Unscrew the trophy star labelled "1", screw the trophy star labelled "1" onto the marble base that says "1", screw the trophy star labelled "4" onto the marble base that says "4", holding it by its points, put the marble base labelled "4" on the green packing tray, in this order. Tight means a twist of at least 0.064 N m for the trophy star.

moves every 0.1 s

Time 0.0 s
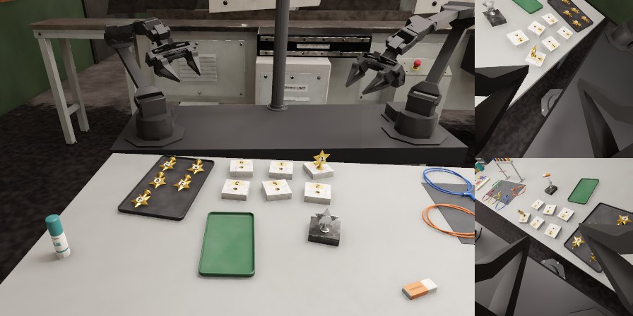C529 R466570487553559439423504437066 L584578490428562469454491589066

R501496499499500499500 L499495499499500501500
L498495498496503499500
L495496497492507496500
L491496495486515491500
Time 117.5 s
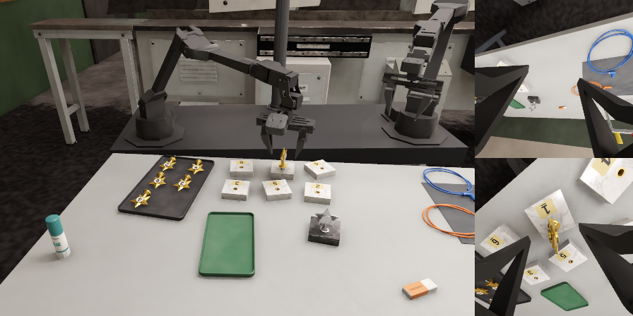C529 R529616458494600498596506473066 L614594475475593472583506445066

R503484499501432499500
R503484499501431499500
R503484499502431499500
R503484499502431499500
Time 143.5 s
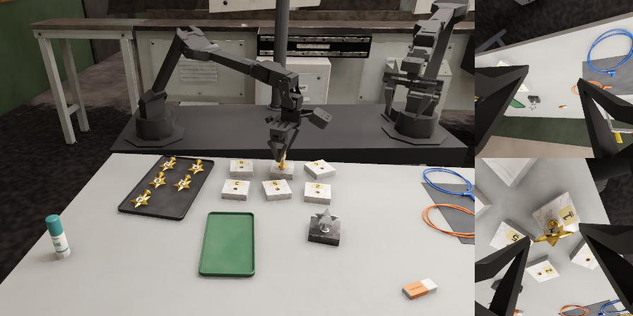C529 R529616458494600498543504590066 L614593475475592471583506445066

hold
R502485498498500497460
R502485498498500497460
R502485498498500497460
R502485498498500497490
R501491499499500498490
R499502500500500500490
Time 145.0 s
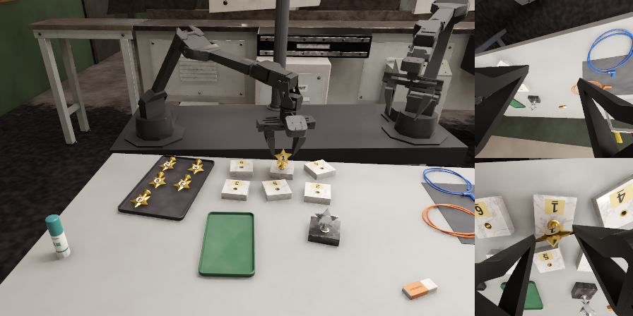C529 R529616458493600498600507503050 L614593475475592471583506445066

R500507503496568500500
R501507503496568500500
R501507503496568500500
R501507503496567500500
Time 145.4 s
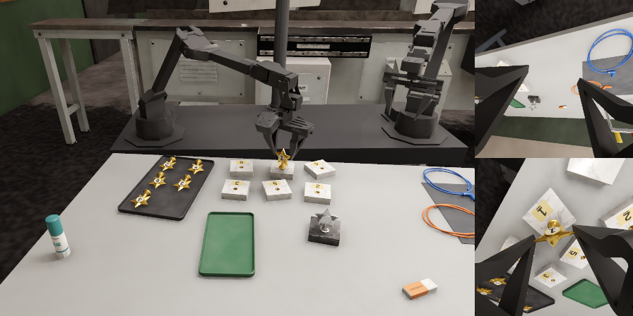C529 R528616458493600498573504431050 L614593475475592471583506445066

R501507502496567500500
R501507502496568500500
R501507502496568500500
R501507501496568500500
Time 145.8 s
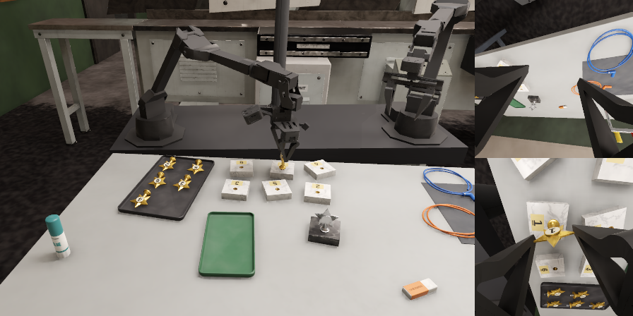C529 R528616458493600499513500401050 L614593475475592471583506445066

R501501500496556499500
R501491498496535497500
R501486497497516497516
R501485497497505497500
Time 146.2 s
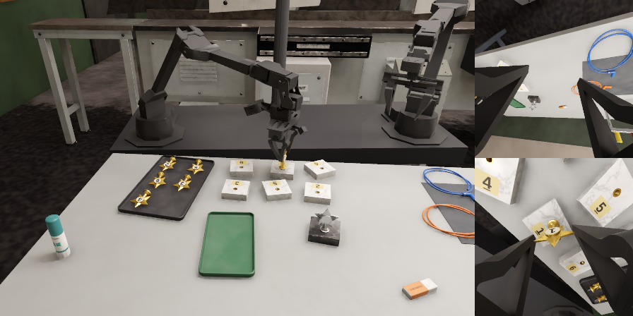C529 R529617459493600499456496410052 L614593475475592471583506445066

R501485497497502497500
hold
R502485498498488497500
R502485498499466498500
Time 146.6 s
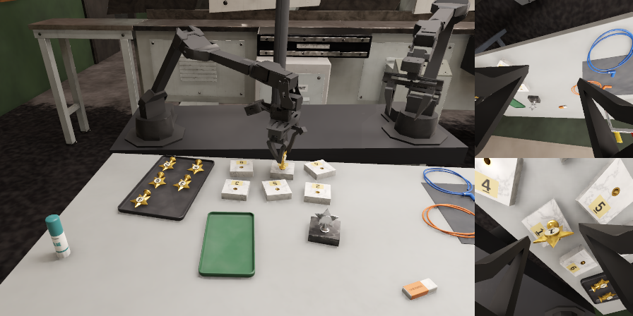C529 R529617458493600499457496410066 L614593475475592471583506445066

R503485498500446498500
R503485498501435499500
R503485498501432499500
R503485499501432499500
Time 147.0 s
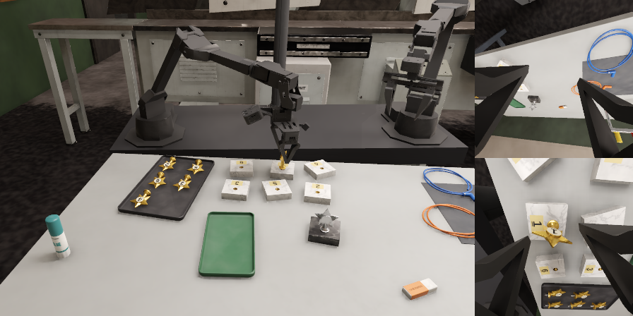C529 R529617458493600498521500402066 L614593475475592471583506445066

R503485499501432499500
R503485499501432499500
R503484499501431499500
R503484499501431499500
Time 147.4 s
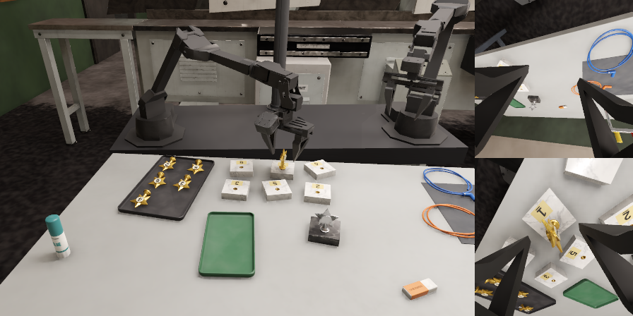C529 R529617458493600498584504446066 L614593475475592471583506445066

R503484499501431499500
R503484499501431499500
R503485499501431499500
R503485499502431498500
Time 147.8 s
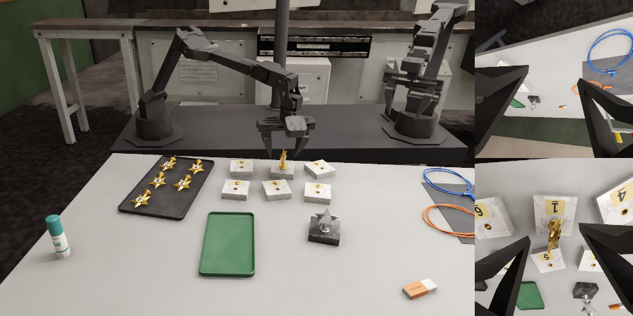C529 R529617458494600498597507521066 L614593475475592471583506445066

R503485499502432498500
R503484499502432499500
R502484498501444498500
R502484498499464498500
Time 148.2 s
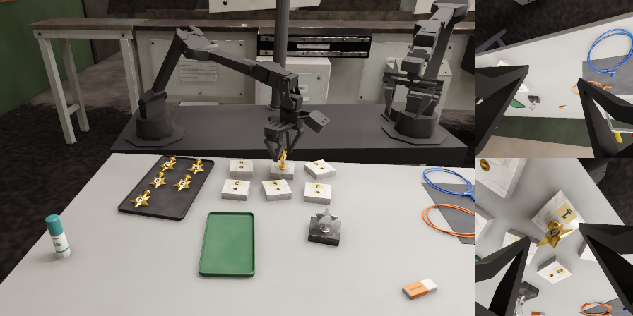C529 R529617458494600499556505583066 L614593475475592471583506445066

hold
R502484498498495497500
hold
hold
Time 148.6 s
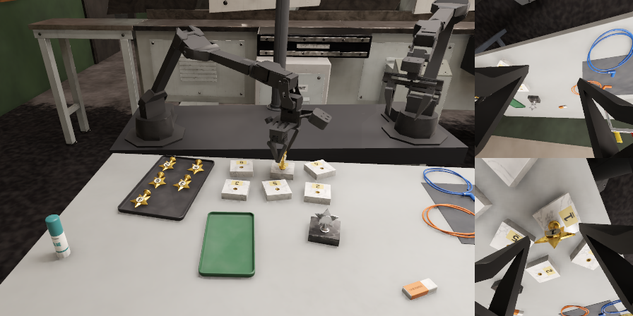C529 R529617458494600498543504590066 L614593475475592471583506445066

R502484498498500497460
R502484498498500497460
R502484498498500497460
R502485498498500497490
R501490499499500498490
R500500500500500500490
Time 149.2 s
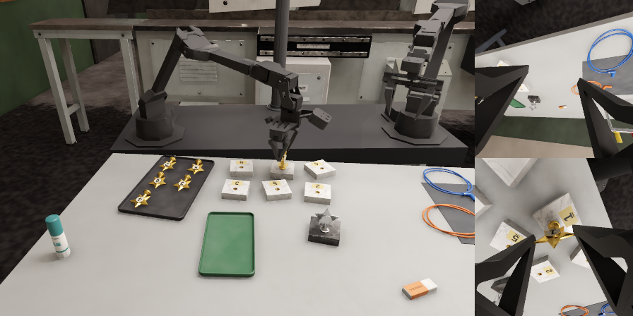C529 R529617458494600498543504590050 L614593475475592471583506445066

R499506501500512501500
R499507501499534500500
R499507501497554500500
R499507501497565500500
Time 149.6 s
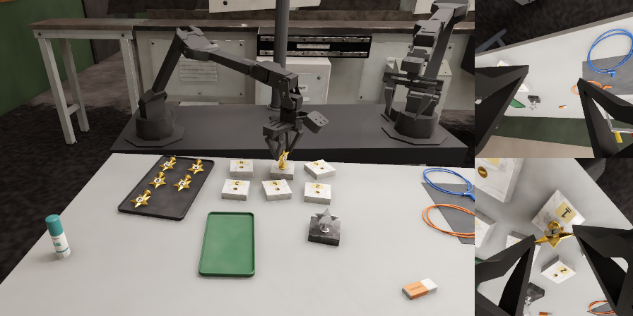C529 R529617458494600498574506567050 L614593475475592471583506445066

R499507502496568500500
R499507502496568500500
R499508502496568500500
R499508501496568500500
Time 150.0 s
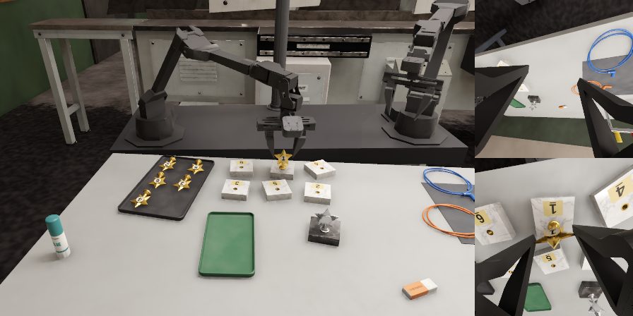C529 R529617458494600498600506494050 L614593475475592471583506445066

R499508501496568500500
R499508501496568501500
R499508501496568501500
R499508501496568501500
